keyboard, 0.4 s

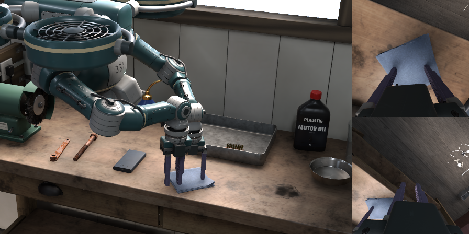R 13 871 1464, -4 100 -1, -95 -4 -31, 25. L 71 986 1688, 1 100 -2, -100 0 -10, 70. Camera 1861, 1 42 91, 100 -2 0

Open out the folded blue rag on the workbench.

R> a1 s2 L> a1 r4 i1 e1
